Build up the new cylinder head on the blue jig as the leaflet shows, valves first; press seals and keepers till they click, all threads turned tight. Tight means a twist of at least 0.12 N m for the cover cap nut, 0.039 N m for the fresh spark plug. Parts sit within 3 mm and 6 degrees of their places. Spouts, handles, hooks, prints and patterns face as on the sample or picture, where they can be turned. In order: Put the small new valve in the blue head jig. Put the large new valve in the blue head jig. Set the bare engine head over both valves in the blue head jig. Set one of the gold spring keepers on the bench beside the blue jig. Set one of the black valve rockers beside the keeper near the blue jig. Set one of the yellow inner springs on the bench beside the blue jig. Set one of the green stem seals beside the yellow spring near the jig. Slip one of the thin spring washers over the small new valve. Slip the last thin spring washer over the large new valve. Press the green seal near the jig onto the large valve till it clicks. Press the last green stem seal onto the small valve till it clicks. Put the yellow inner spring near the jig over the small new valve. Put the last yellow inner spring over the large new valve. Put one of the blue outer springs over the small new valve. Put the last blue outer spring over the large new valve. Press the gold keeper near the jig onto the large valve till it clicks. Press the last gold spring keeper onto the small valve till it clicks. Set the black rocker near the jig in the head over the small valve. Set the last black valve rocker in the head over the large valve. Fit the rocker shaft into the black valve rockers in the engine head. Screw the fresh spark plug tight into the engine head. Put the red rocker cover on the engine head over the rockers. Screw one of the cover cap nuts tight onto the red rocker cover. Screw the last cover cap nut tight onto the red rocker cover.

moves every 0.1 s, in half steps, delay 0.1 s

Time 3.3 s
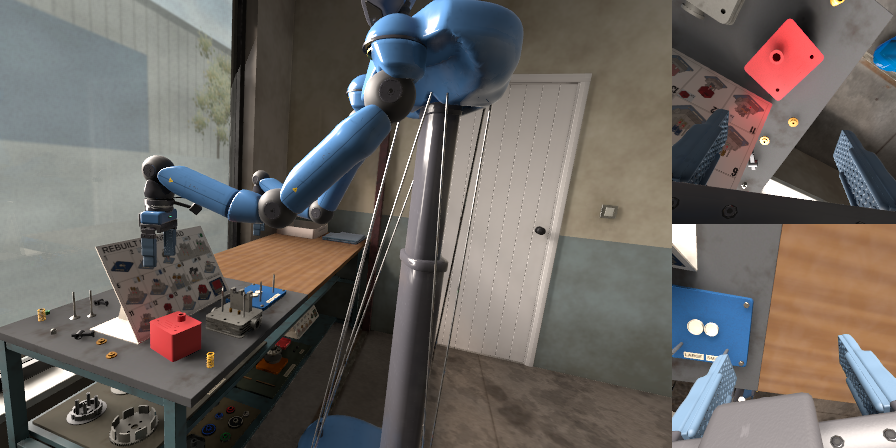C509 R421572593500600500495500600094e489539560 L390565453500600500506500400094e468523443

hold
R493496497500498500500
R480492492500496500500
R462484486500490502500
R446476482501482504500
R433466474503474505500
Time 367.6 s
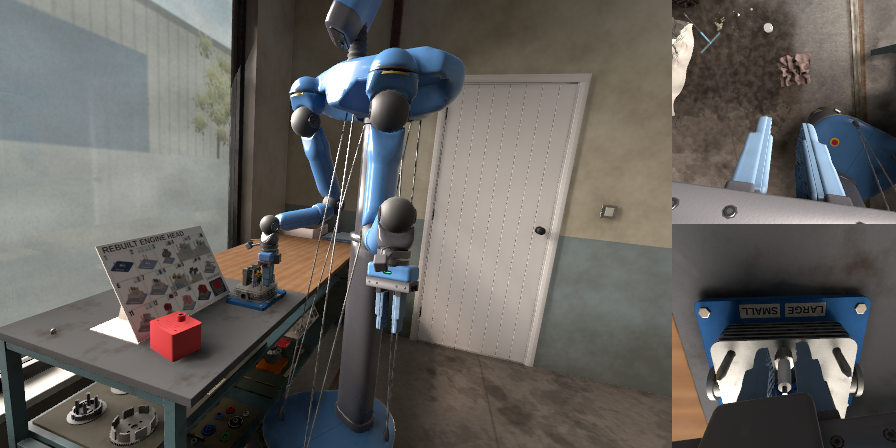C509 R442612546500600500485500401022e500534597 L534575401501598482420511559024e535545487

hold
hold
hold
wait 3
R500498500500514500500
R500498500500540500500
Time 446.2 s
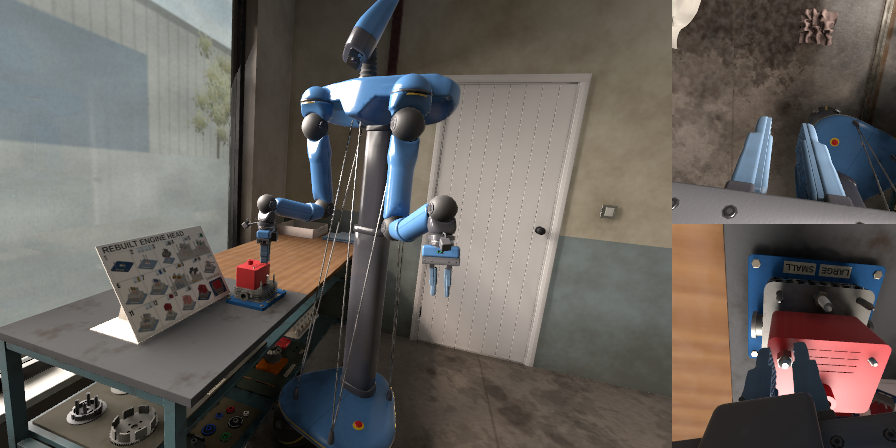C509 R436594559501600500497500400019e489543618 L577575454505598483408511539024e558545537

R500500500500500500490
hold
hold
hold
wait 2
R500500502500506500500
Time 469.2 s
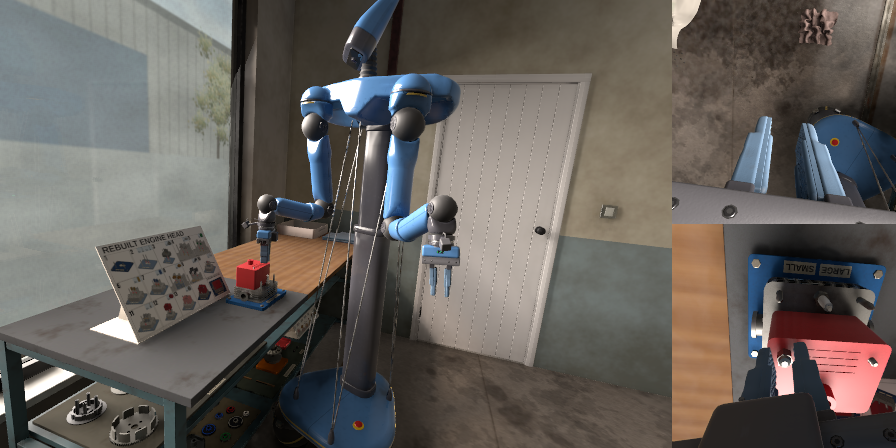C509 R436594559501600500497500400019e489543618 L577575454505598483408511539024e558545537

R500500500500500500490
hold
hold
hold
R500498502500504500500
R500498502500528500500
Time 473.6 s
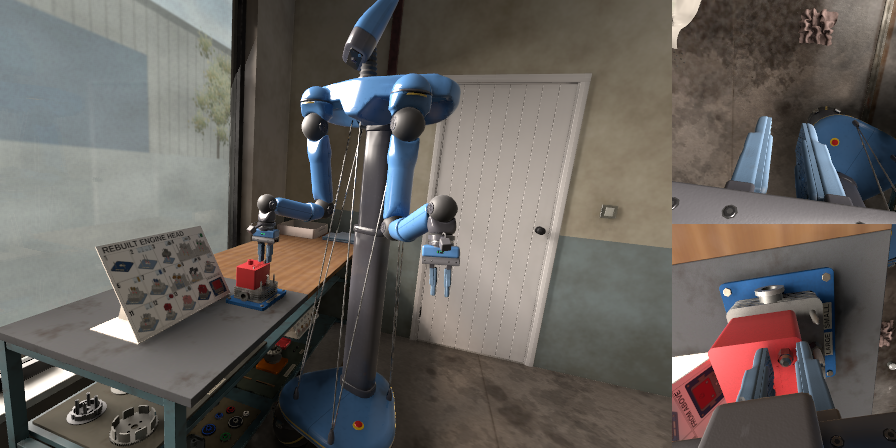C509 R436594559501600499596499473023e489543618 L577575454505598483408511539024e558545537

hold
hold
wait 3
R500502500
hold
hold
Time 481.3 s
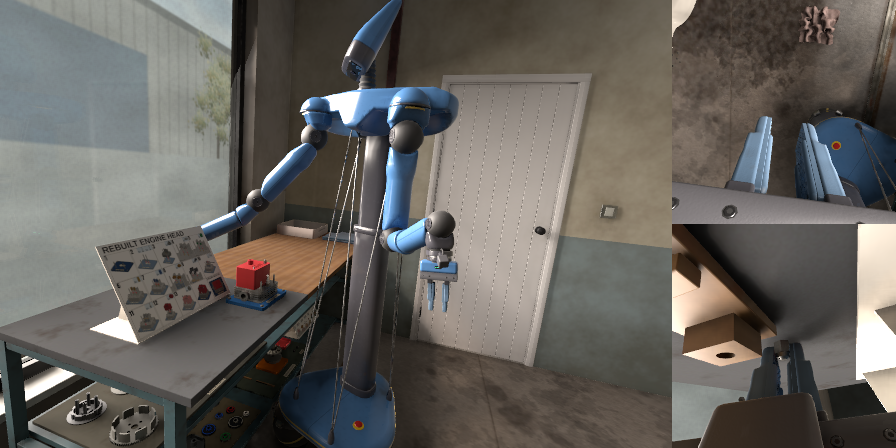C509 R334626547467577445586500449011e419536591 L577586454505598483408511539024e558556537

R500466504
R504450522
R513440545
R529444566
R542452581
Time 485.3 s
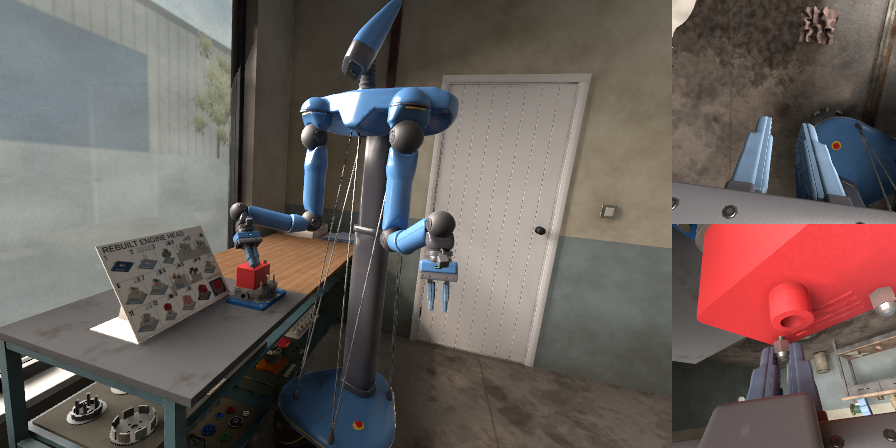C509 R432592537542576451576500565011e477556603 L577586454505598483408511539024e558556537

R500502502500500500510
R500502502500500500509
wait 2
R500500500
hold
R500500500504500502500
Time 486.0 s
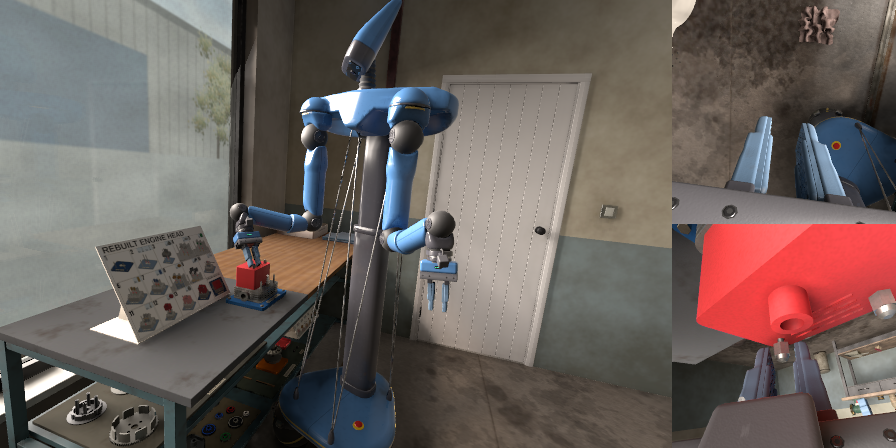C509 R432592537542576451576500565020e477556603 L577586454505598483408511539024e558556537

R498500502511500509500
R498502502517500515500
R498504502523500520500
R498504502526500522500
R498502504526500524500
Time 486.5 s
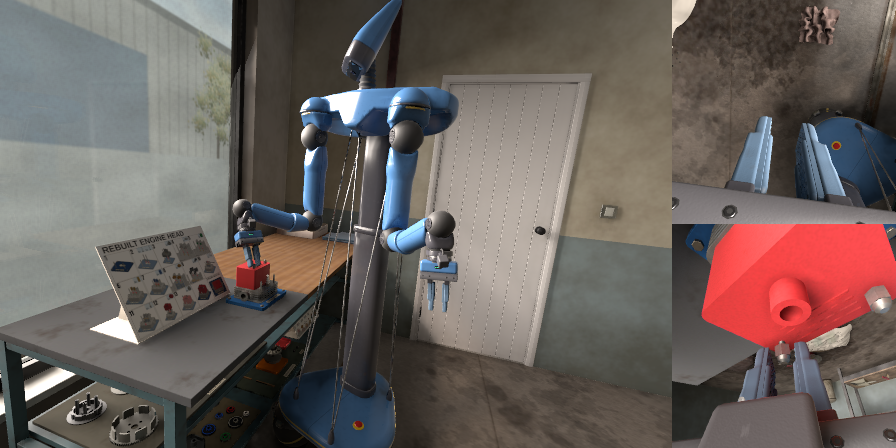C509 R431593538532587463576500565020e477556603 L577586454505598483408511539024e558556537

R498502504526500524500
R498504504528500524500
R496504504528500524500
R496504504526500522500
R498502502523500520500
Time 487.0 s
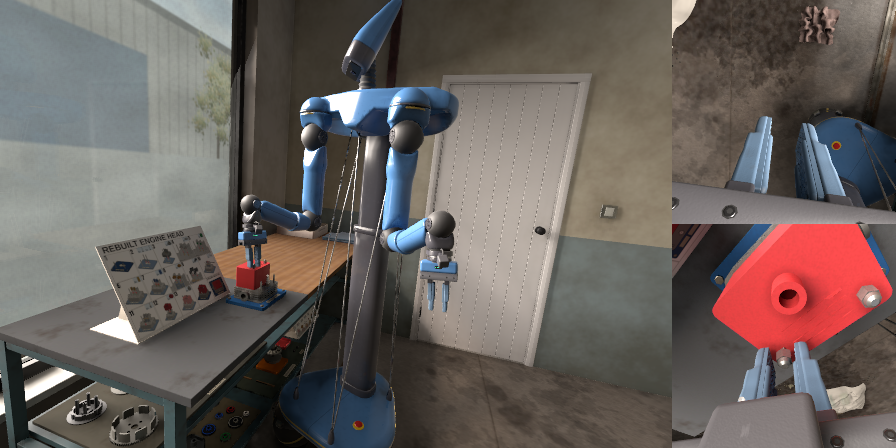C509 R430594539510599488576500565020e476556603 L577586454505598483408511539024e558556537

R500502502519500515500
R500502502511486511500
R500500500504460504500
R500500500500432500500
R500500500500410500500
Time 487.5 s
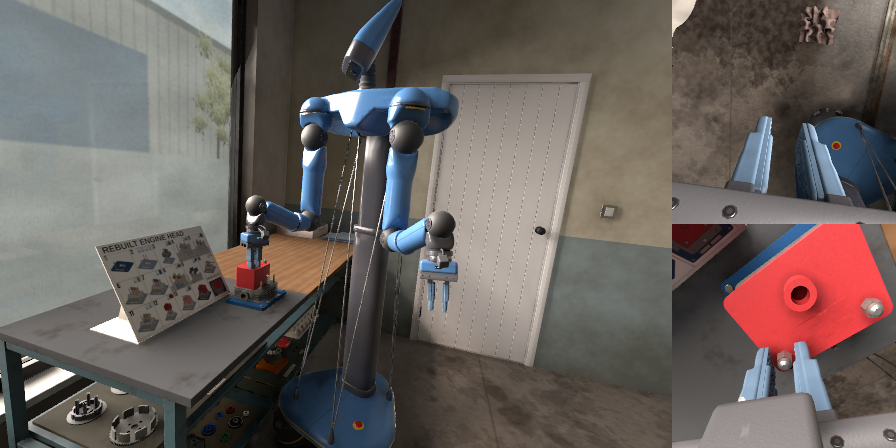C509 R430594539500600500561500579020e475556602 L577586454505598483408511539024e558556537

R500500500500398500500
R500498500500392500500
R500498500500392500500
R500500500500392500500
R500500500500394500500
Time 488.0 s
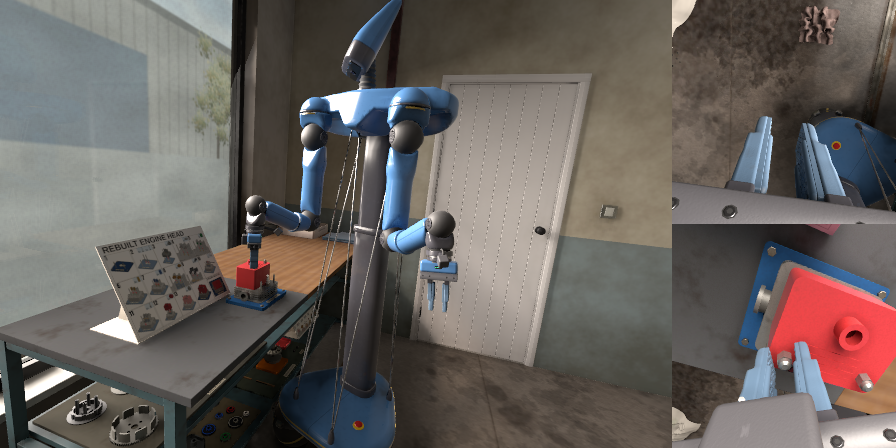C509 R430594539500600500468500595020e475556602 L577586454505598483408511539024e558556537

R500500500500394500500
R500500500500392500500
R500500500500392500500
R500498500500392502500
R500498500500392502500
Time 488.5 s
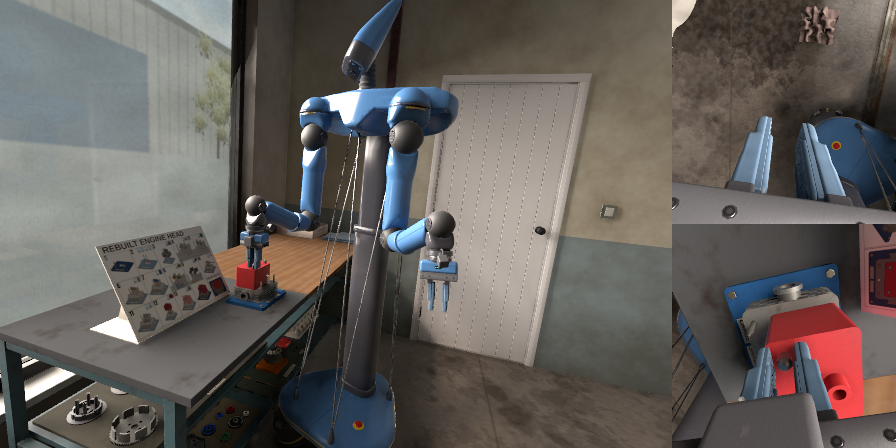C509 R430594539500600500403500523020e475556602 L577586454505598483408511539024e558556537

R500500502500392500500
R500500502500392500500
R500500500500394500500
R500500500500394500500
R500500500500392500500
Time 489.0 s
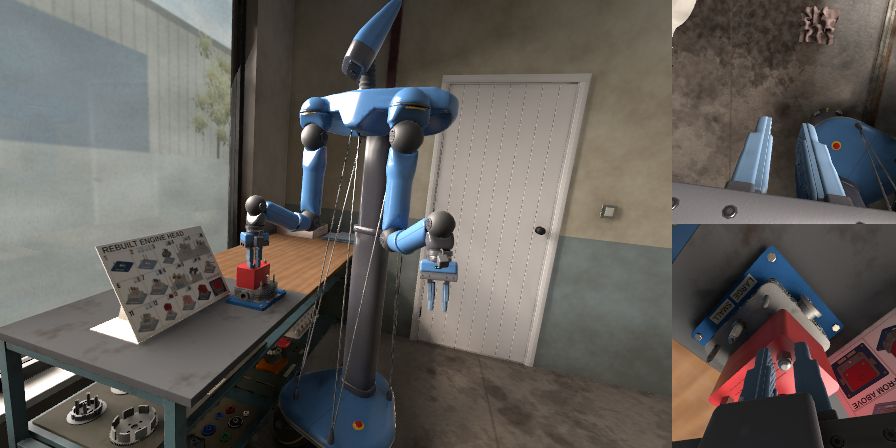C509 R430594539500600500429500430020e475556602 L577586454505598483408511539024e558556537

R500500500500392502500
R500500500500402502500
R500498500500420500500
R500498500500444500500
R500500500500468500500
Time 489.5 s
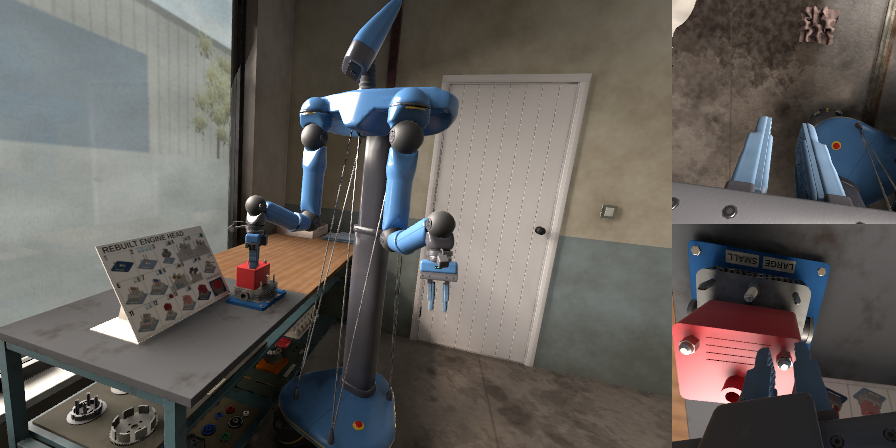C509 R430594539500600500508500400020e475556602 L577586454505598483408511539024e558556537

R500500500500486500500
hold
hold
R500502500
R500502502500500500488
hold
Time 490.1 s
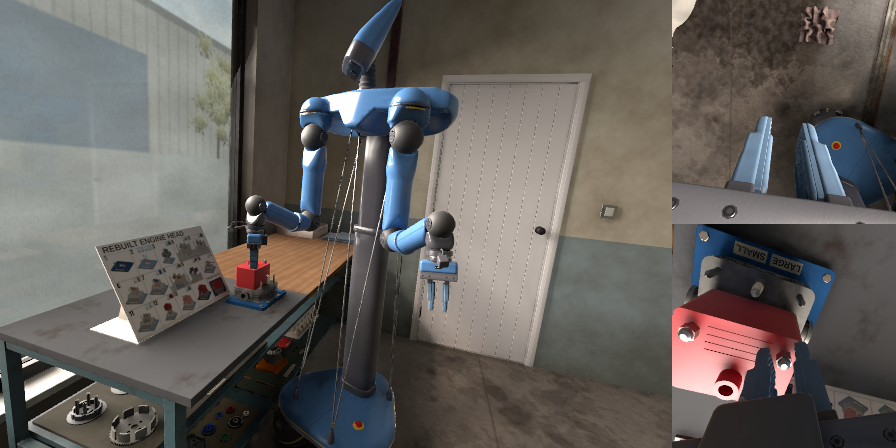C509 R430594539500600500518500402020e475556602 L577586454505598483408511539024e558556537

R500500500
hold
hold
hold
R500500500500506500500
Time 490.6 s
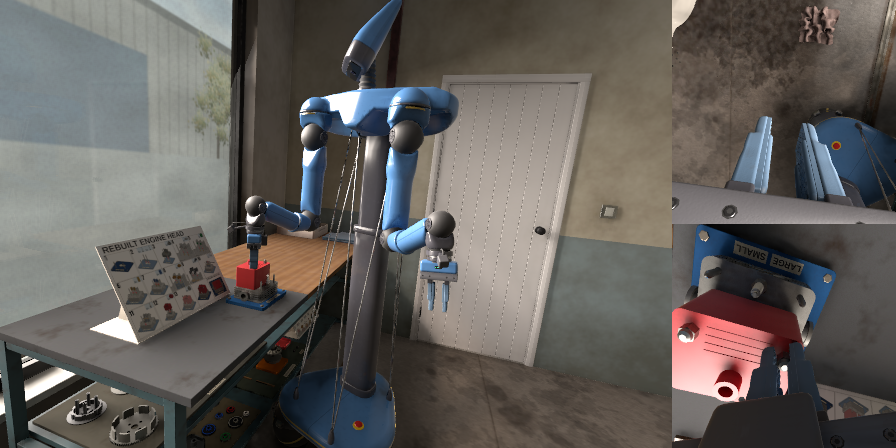C509 R430594539500600500519500402012e475556602 L577586454505598483408511539024e558556537

R500500500500528500500
R500500500500554500500
R500500500500580500500
R500500500500598500500
R500500500500606500500
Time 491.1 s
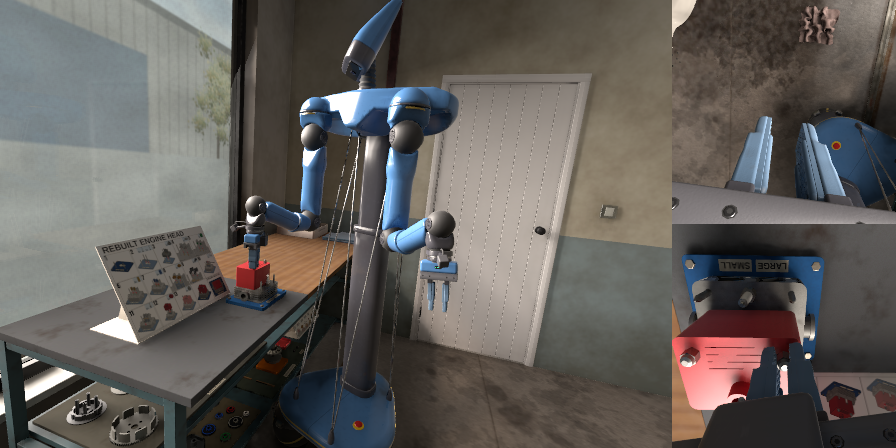C509 R430594539500600500480500402012e475556602 L577586454505598483408511539024e558556537

R500500500500608500500
R500500500500608500500
R500500500500608500500
R500500500500608500500
R500500500500608500500
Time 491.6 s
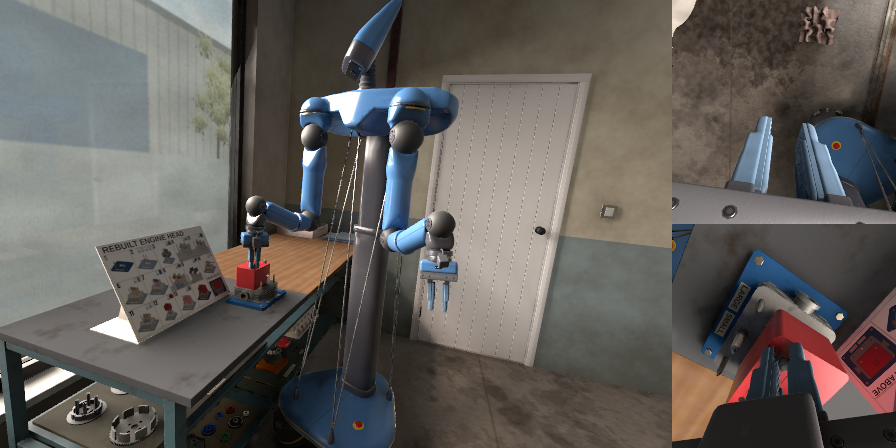C509 R430594539500600500406500465012e475556602 L577586454505598483408511539024e558556537

R500500500498608500500
R500500500498608500500
R500500500500608500500
R500500500500608500500
R500498500498608500500
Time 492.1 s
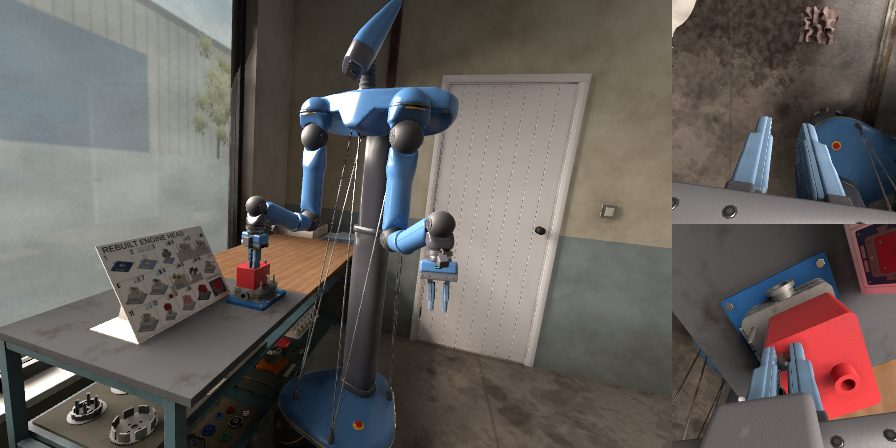C509 R430595539500600500421500561012e475556602 L577586454505598483408511539024e558556537

R498498500498608500500
R498498500500608500500
R498498500500608500500
R498498500498608500500
R498498500498608500500
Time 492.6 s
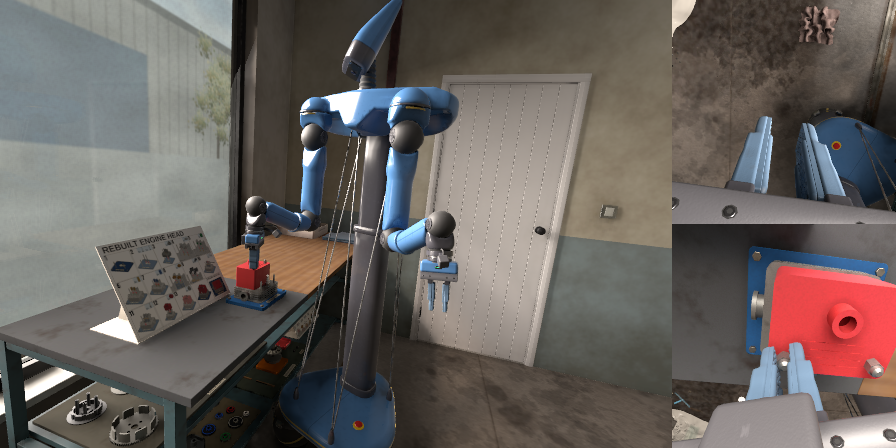C509 R430595539500600500511500599012e475556602 L578586454505598483408511539024e558556537

R500498500500608500500
R500498500500608500500
R500498502498608500500
R500498502500608500500
R500498502500608500500
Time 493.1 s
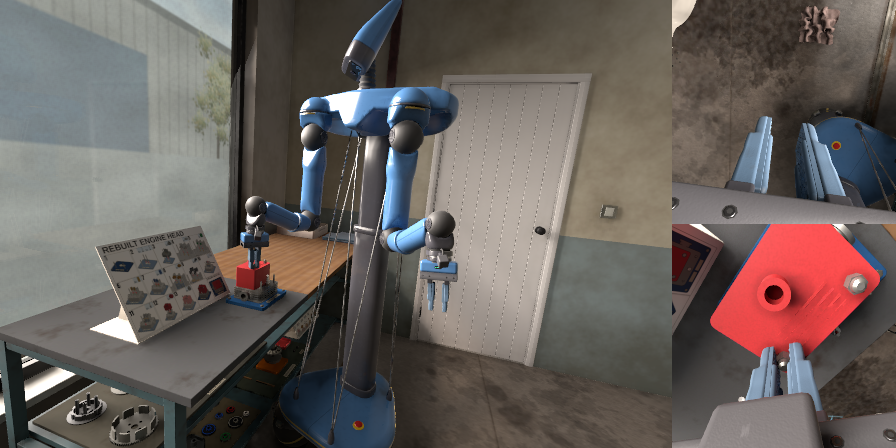C509 R430595539500600500590500543012e475556602 L577586454505598483408511539024e558556537

R500498502500604500500
R500498502500584500500
R500498502500562500500
R500498502500534500500
hold
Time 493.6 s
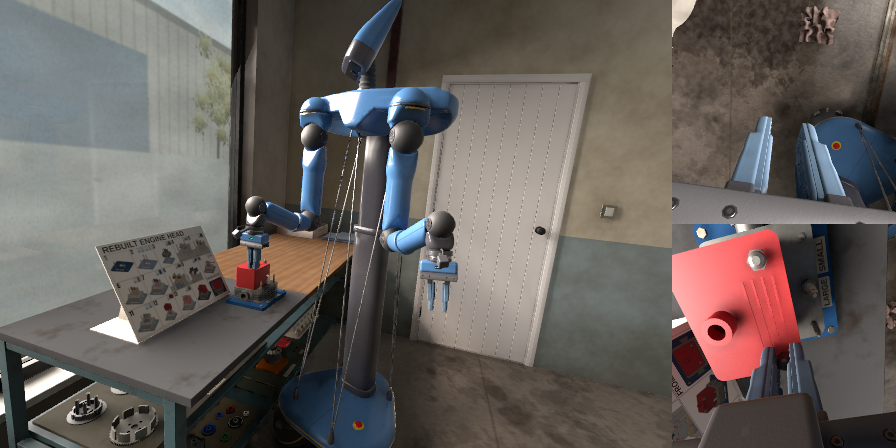C509 R430595539500600500592500461012e475556602 L577586454505598483408511539024e558556537

hold
R500498502500500500510
R500498502500500500507
hold
hold
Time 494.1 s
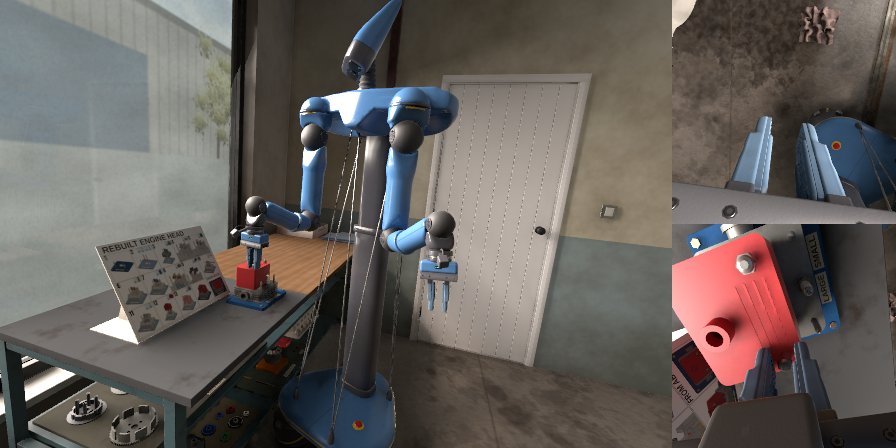C509 R430594539500600500590500456022e475556602 L577586454505598483408511539024e558556537

R500500500500496500500
R500500498500484500500
R500500498500468500500
R500500500500452500500
R500500502500438500500
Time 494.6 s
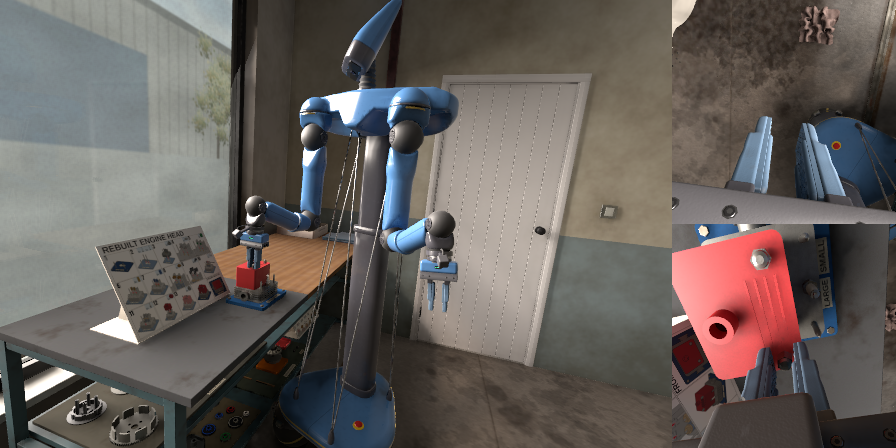C509 R430595539500600500596500472019e475556602 L577586454505598483408511539024e558556537

R500500502500416500500
R500498500500400500500
R500498500500392500500
R500500500500390500500
R500500500500390500500
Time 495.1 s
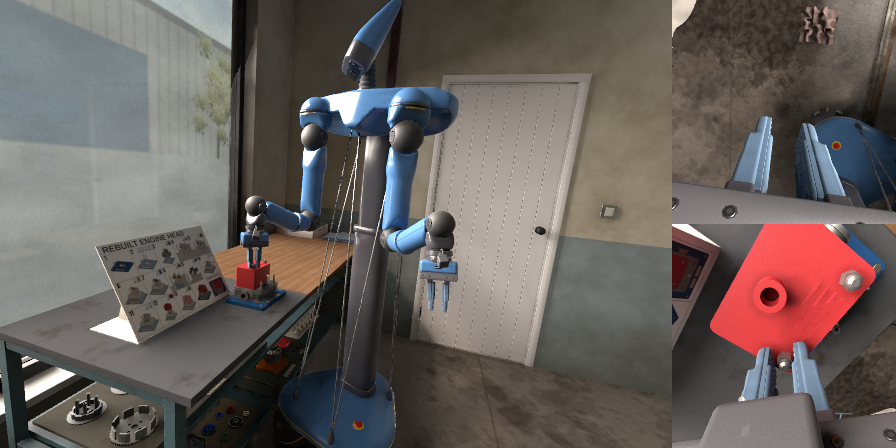C509 R430594539500600500583500555019e475556602 L577586454505598483408511539024e558556537

R502500500500390500500
R500500500500392500500
R500500500500392500500
R500498500500390500500
R500498500500390500500
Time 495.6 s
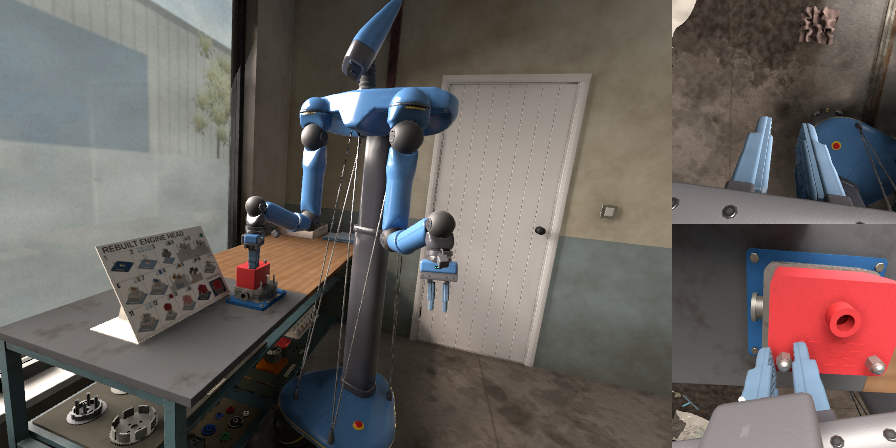C509 R430595539500600500495500600019e475556602 L577586454505598483408511539024e558556537

R500500500500390500500
R500500500500390500500
R500500500500390500500
R500500500500390500500
R500500500500390500500
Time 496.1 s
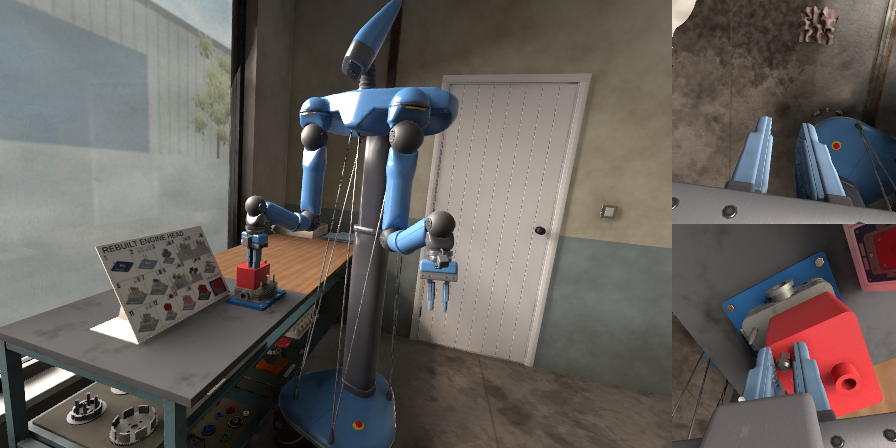C509 R430595539501600500411500546019e475556602 L577586454505598483408511539024e558556537

R500498500500392502500
R500498500500392502500
R500500500500390500500
R500500500500390500500
R500500500500390500500
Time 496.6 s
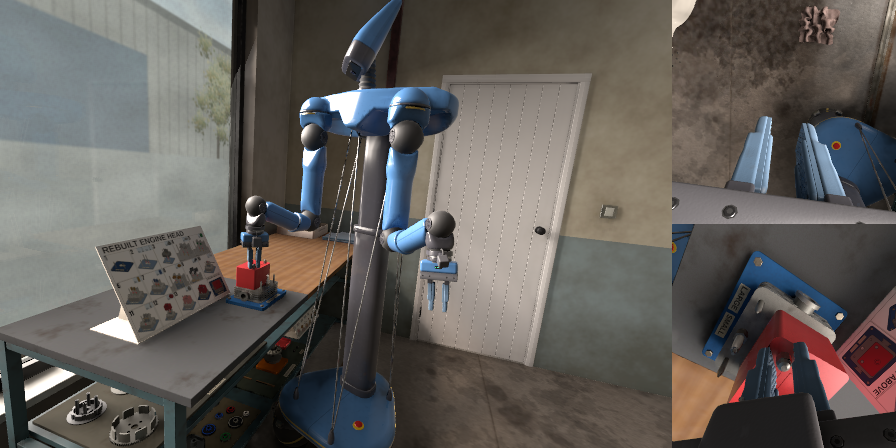C509 R430594539500600500415500447019e475556602 L577586454505598483408511539024e558556537

R500500502500390500500
R500500502500394500500
R500500500500410500500
R500498500500430500500
R500498500500456500500
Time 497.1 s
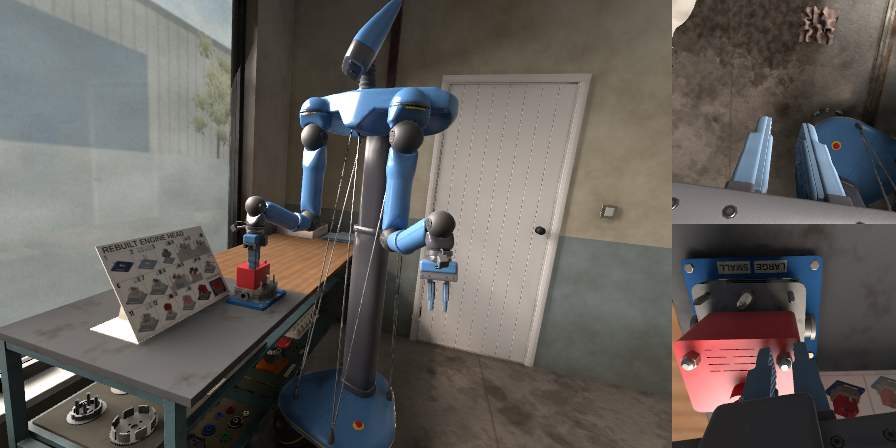C509 R430595539501600500492500400019e475556602 L577586454505598483408511539024e558556537

R500500500500478500500
hold
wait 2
R500498500500500500490
hold
R500500500
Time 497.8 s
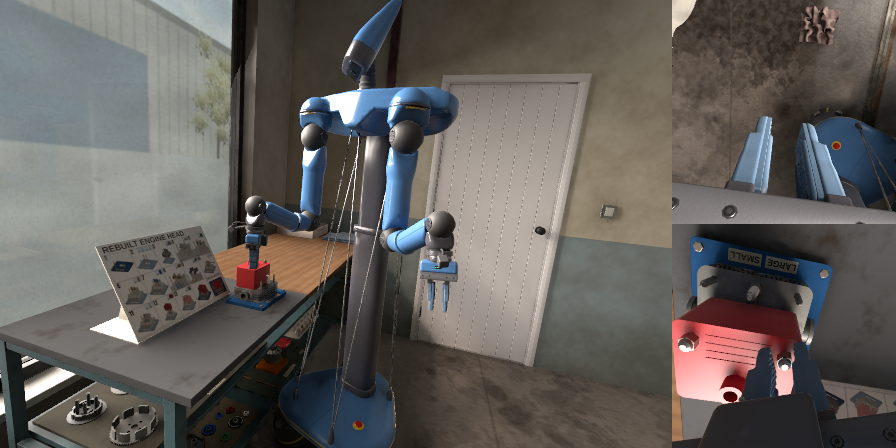C509 R430594539501600500507500400019e475556602 L577586454505598483408511539024e558556537

hold
hold
hold
R500500500500514500500
R500500500500540500500
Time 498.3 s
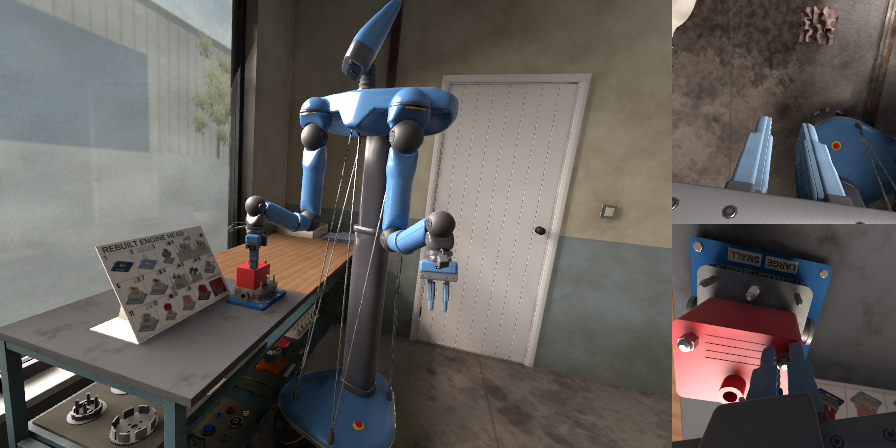C509 R430594539501600500506500400012e475556602 L577586454505598483408511539024e558556537

R500500500500566500500
R500500500500590500500
R500500500500602500500
R500500500500604500500
R500500500500604500500
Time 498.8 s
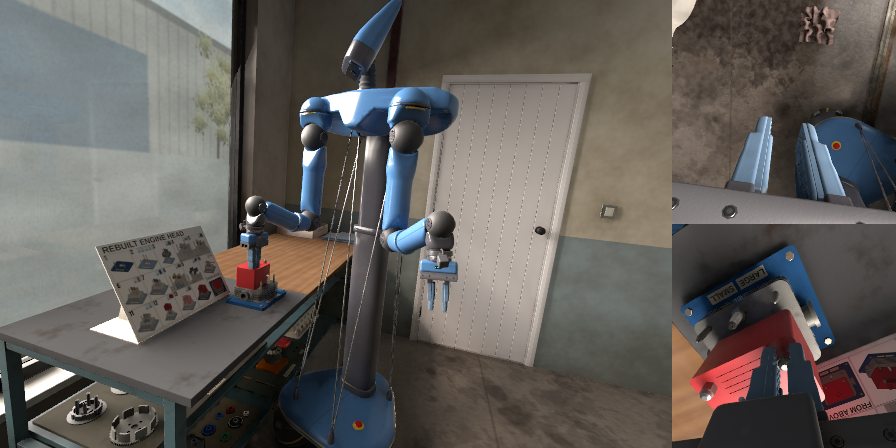C509 R430595539500600500436500423012e475556602 L577586454505598483408511539024e558556537

R500500500500606500500
R500500500500606500500
R500498500500606500500
R500498500500606500500
R500498500500606500500
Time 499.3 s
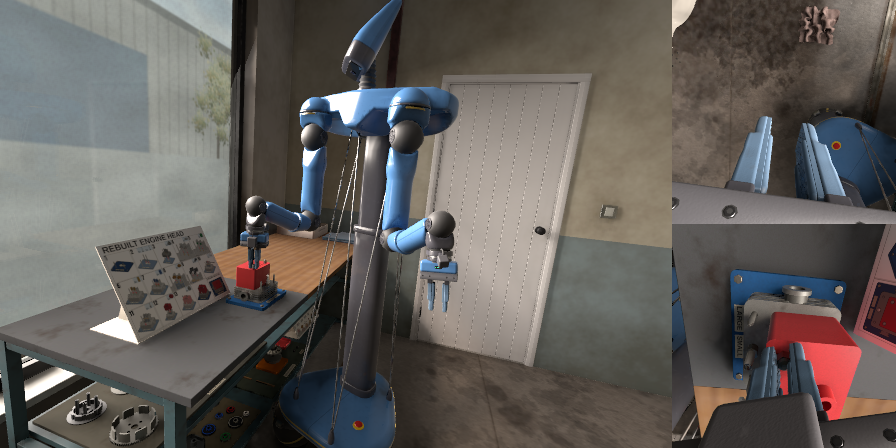C509 R430595539500600500401500512012e475556602 L577586454505598483408511539024e558556537

R500498500500606500500
R500498500500606500500
R500498500500606500500
R500498500500604500500
R498498500500604500500
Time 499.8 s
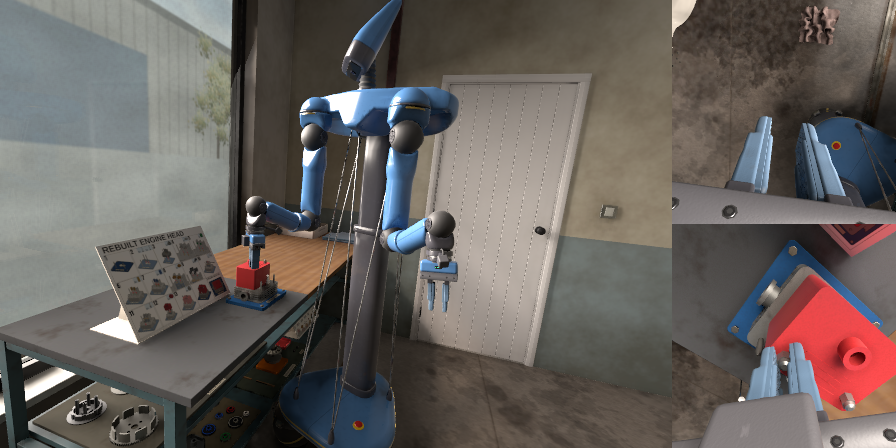C509 R430595539500600500456500590012e475556602 L577586454505598483408511539024e558556537

R498498500500606500500
R498498500500606500500
R498498500498606500500
R498498500498606500500
R500498500500606500500
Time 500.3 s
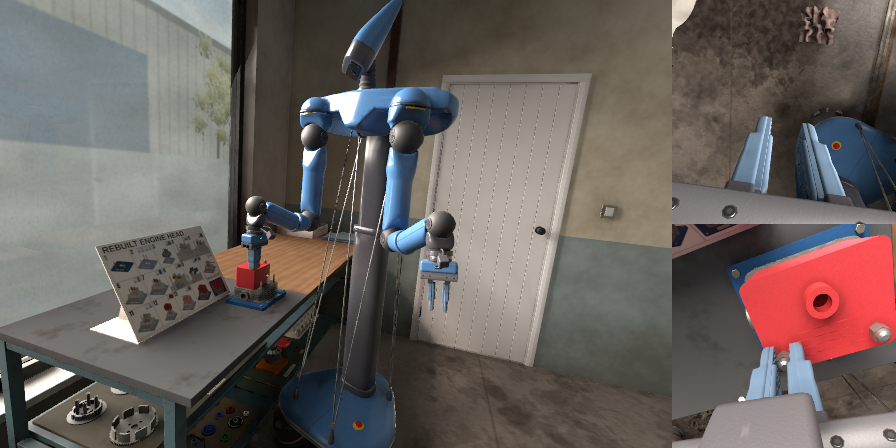C509 R430595539500600500552500585012e475556602 L577586454505598483408511539024e558556537

R500498502500606500500
R500498502500606500500
R500498502500606500500
R500498502500604500500
R500498502500594500500
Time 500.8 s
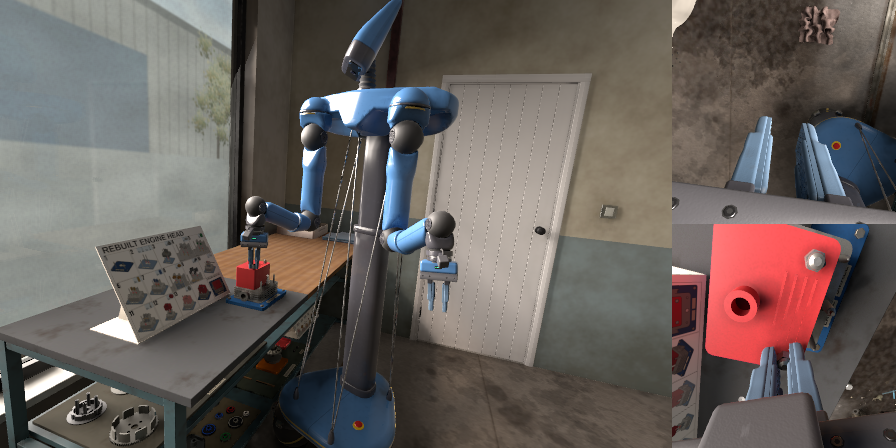C509 R430595539500600500600500502012e475556602 L577586454505598483408511539024e558556537

R500498502500572500500
R500498502500546500500
R500498502500520500500
hold
hold
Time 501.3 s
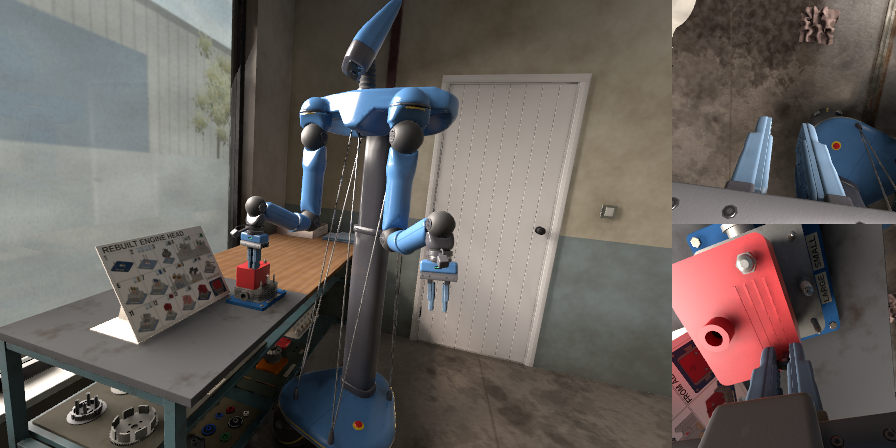C509 R430595539500600500590500456012e475556602 L577586454505598483408511539024e558556537

R500498502500500500510
R500498502500500500507
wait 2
R500498500500496500500
R500500500500484500500
R500500500500468500500
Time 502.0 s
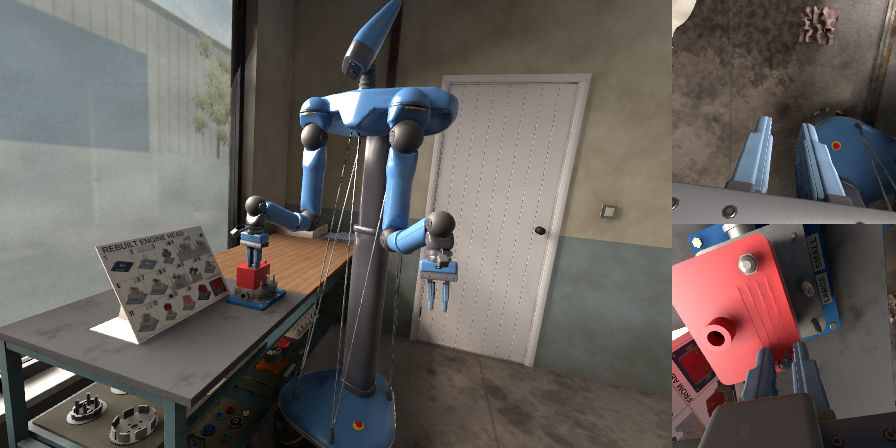C509 R430594539500600500591500459019e475556602 L577586454505598483408511539024e558556537

R500500500500452500500
R500500500500438500500
R500500500500418500500
R500500500500400500500
R500498500500392500500
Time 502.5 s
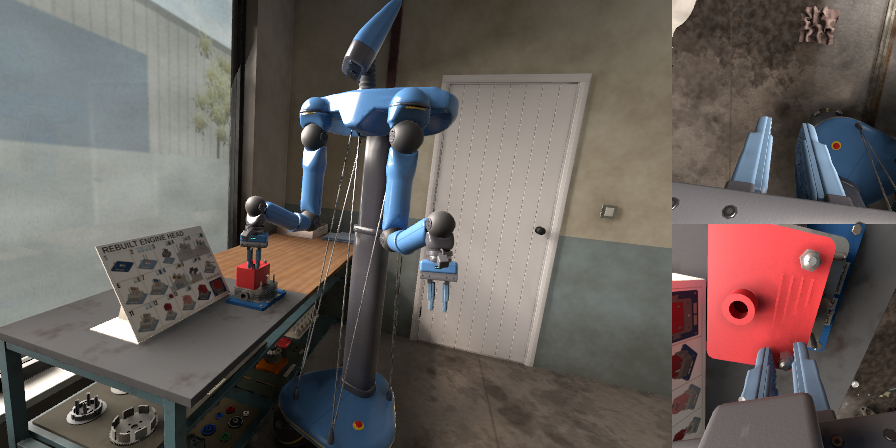C509 R430595539500600500599500517019e475556602 L577586454505598483408511539024e558556537

R500498500500390500500
R500500500500390500500
R502500500500390500500
R502500500500390500500
R500500500500390500500
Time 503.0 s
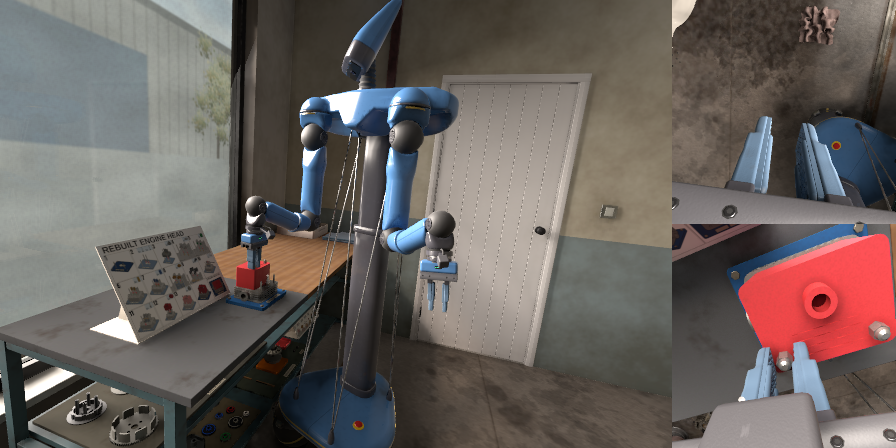C509 R430594539500600500535500594019e475556602 L577586454505598483408511539024e558556537

R500500500500392500500
R500498500500392500500
R500498500500390500500
R500500500500390500500
R500500500500390500500
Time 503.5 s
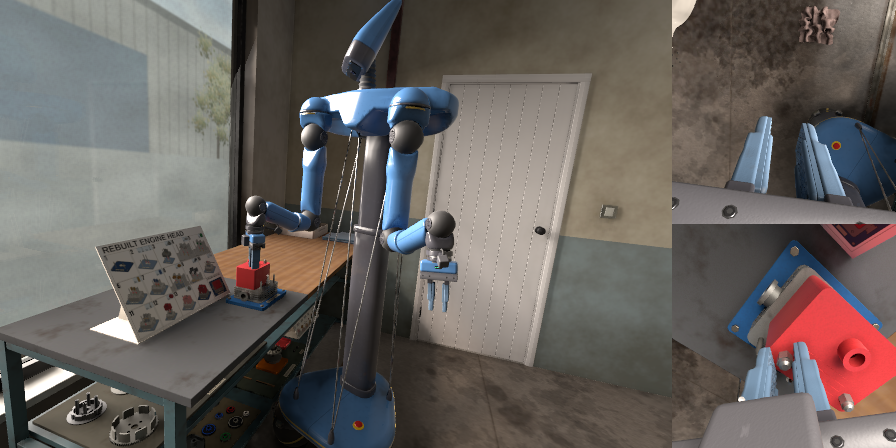C509 R430594539500600500438500578019e475556602 L577586454505598483408511539024e558556537

R500500500500390500500
R500500500500390500500
R500500502500392500500
R500498502500392502500
R500498500500390502500
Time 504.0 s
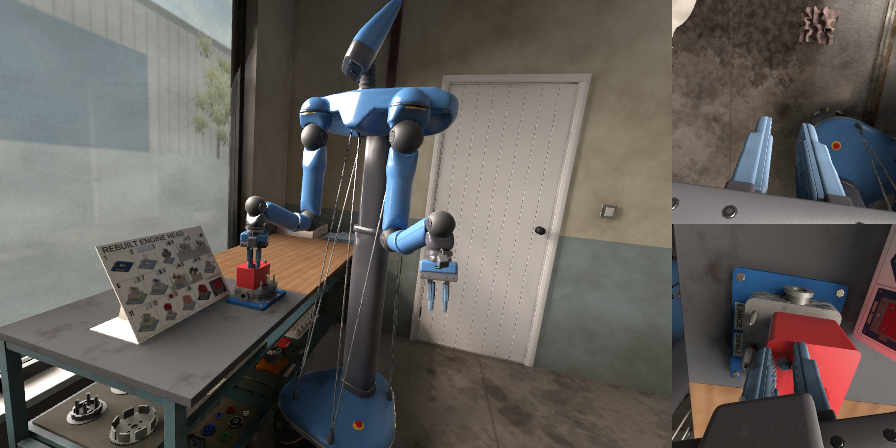C509 R430595539501600500401501487019e475556602 L577586454505598483408511539024e558556537

R500500500500390500500
R500500500500390500500
R500500500500390500500
R500500500500394500500
R500500500500410500500
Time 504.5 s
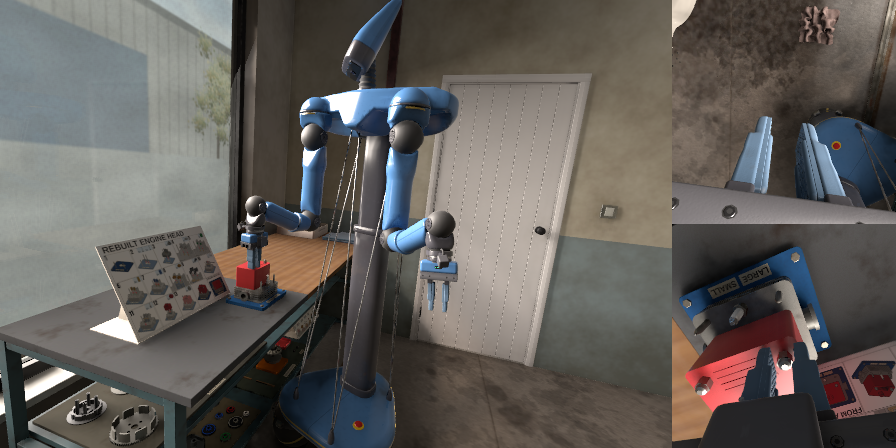C509 R430595539500600500461500408019e475556602 L577586454505598483408511539024e558556537

R500498500500430500500
R500498500500456502500
R500500500500478502500
R500500500500492500500
hold
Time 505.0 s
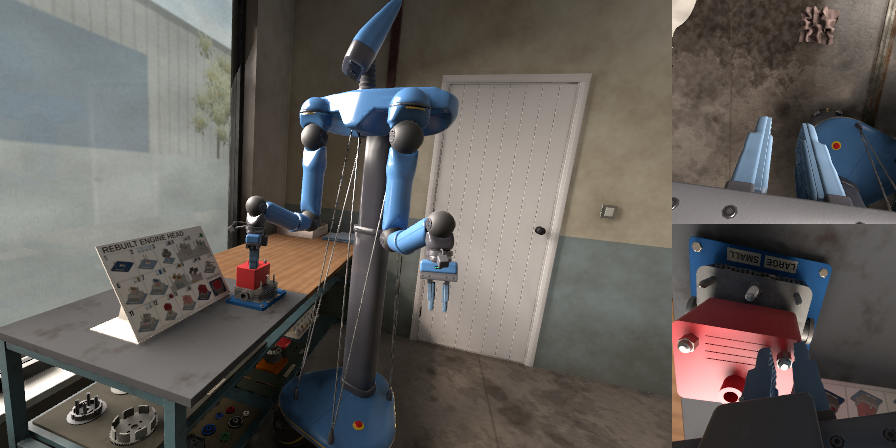C509 R430594539500600500507500400019e475556602 L577586454505598483408511539024e558556537

hold
R500500500500500500490
hold
hold
hold
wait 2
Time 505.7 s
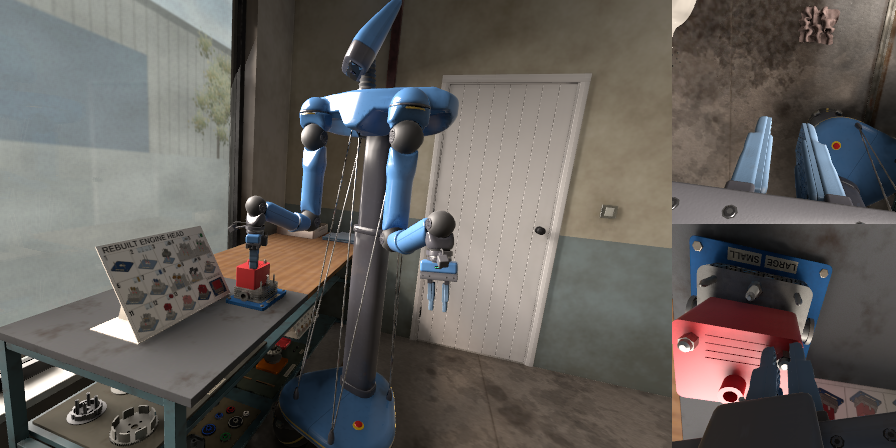C509 R430594539500600500508500400012e475556602 L577586454505598483408511539024e558556537

R500500500500506500500
R500500500500528500500
R500500500500554500500
R500500500500578500500
R500500500500596500500
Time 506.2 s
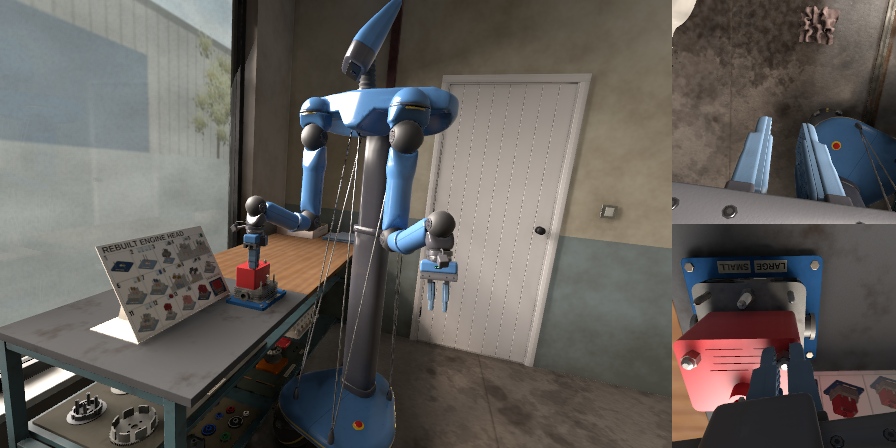C509 R430594539500600500479500402012e475556602 L577586454505598483408511539024e558556537

R500500500500604500500
R500500500500606500500
R500500500500606500500
R500500500500604500500
R500500500500604500500
